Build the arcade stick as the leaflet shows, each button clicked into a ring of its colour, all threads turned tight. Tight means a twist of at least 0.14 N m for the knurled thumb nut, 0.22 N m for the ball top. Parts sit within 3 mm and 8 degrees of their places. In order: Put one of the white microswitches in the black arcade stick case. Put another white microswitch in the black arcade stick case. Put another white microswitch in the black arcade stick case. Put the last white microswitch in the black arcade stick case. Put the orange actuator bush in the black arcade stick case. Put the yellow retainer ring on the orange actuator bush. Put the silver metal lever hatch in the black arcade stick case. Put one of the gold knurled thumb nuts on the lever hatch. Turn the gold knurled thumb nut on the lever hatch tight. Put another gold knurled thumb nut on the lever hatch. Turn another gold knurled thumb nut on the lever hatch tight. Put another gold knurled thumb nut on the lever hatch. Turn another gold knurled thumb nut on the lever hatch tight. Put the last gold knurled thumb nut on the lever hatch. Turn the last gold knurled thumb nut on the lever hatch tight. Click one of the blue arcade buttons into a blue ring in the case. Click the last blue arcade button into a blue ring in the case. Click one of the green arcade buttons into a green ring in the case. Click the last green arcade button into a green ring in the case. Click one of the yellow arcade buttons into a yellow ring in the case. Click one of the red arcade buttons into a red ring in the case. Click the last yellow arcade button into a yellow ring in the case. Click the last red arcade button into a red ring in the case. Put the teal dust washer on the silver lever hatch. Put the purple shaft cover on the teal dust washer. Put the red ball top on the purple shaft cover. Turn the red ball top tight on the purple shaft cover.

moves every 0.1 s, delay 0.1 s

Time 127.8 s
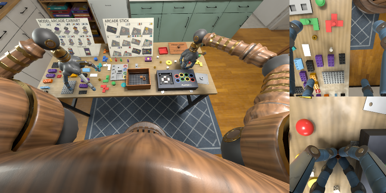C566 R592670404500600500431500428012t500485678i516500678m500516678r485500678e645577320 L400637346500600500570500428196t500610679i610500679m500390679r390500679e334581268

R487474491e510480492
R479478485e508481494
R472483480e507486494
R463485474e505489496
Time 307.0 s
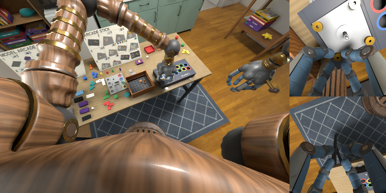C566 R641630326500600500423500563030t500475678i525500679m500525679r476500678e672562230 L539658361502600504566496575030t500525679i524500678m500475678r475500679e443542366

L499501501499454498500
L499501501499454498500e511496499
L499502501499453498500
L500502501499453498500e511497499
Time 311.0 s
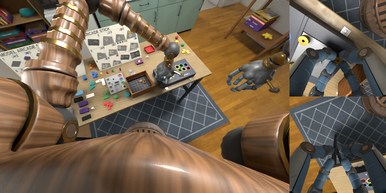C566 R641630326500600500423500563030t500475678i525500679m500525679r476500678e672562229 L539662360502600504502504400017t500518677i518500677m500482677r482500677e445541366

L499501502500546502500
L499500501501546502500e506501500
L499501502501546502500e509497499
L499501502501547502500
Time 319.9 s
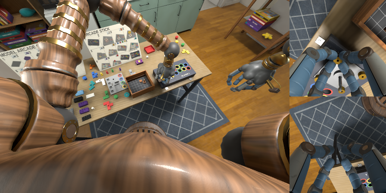C566 R641630326500600500423500563030t500475678i525500679m500525679r476500678e672562229 L539662360502600504401502488014t500518676i517503676m503484676r483498676e447539365

L498499502501547502500e505501500
L498499502501544501500e506498499
L499500502501536501500t501481488i474496482r528506481
L499499502501530501500
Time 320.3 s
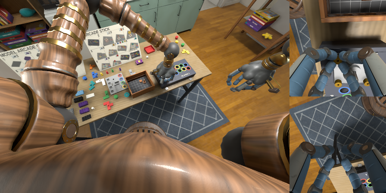C566 R641630326500600500423500563030t500475678i525500679m500525679r476500678e672562230 L539662360502600504410500545015t500517676i517502676m503483676r483498676e446540365

L499499502501528501500e508498499
L499500502501527501500
L499499502501527501500e508497499
L499499502500527501500
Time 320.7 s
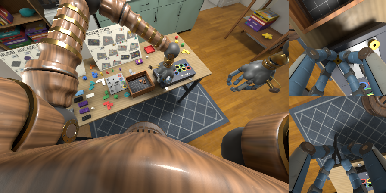C566 R641630326500600500423500563030t500475678i525500679m500525679r476500678e672562230 L539662360502600504441498581015t500518676i517501676m502483676r483501677e446541366

L499500503500527501500
L499500503501527501500t501481487i475497483r528501481e508497499
L499499502501527501500
L500499502501527501500t501481487i475500484m497529480r528497481
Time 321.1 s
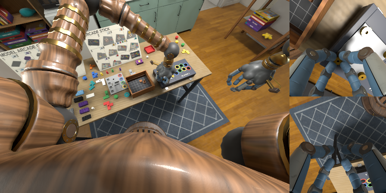C566 R641630327500600500423500563030t500475678i525500679m500525679r476500678e672562230 L538662360501600504478496598015t500518676i516497675m499483676r483505677e445541366

L500500502501527501500t501481487i477503484m499529480r529495480e509497499
L501499502501528501500t501481487i477506485r529493480
L501499502500528501500t501481488i478508486m502529480r529490481
L500500502500527501500t501482488i477510485r528488481e506500500
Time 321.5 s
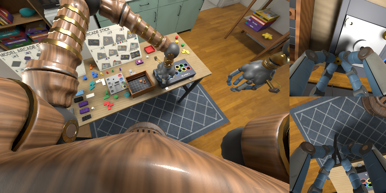C566 R641630326500600500423500563030t500475678i525500679m500525679r476500678e672562230 L538662360501600504515496599014t500517675i515494675m496483676r484508676e445542366

L500500501501527500500t501482488i477512484m505529479r527486481
L500500501501527500500t501483488i477513484m507529479r527484481e508496499
L500500501500527501500
L500500501500528501500t501483489i476510484m508530479r527482481
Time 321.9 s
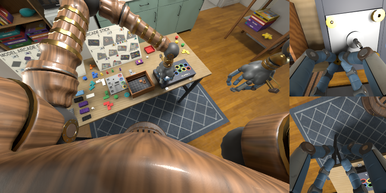C566 R641630326500600500423500563030t500475678i525500679m500525679r476500678e672563229 L539663361502600504553496585014t500516675i515497675m495483676r484508676e445542366

L499500500501528501500e508497499
L499500500501525501500t501484490i475511483m510531478r527481481
L499500500500518500500i475512482r527480480
L499500501500512500500
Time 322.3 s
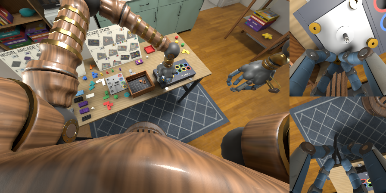C566 R641630326500600500423500563030t500475678i525500679m500525679r476500678e672563229 L539662361501600505581496559014t500516675i516497676m495483676r484504676e445542366

L498501501500510500500i473512481m511530478r527486480
L499502501500498500500
hold
Lm510530478r527491481
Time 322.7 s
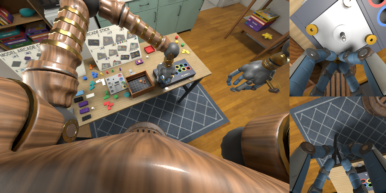C566 R641630327500600500423500563030t500475678i525500679m500525679r476500678e672563230 L539662360502600505583496556014t500516675i517500676m498483676r483497676e444543366

hold
hold
L499501502500507500500
L499501502500513500500i472508480m510530478r526492481e509497499
L499502501500515501500
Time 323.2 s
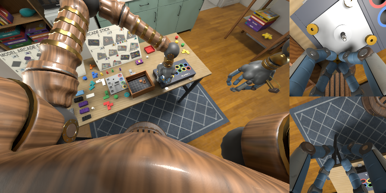C566 R641630327500600500423500563030t500475678i525500679m500525679r476500678e672563230 L539662361502600505586496551014t500516675i517500676m498483676r483497676e444543366

L499502501500514501500
L499502502500509500500
hold
L499502501499502500500
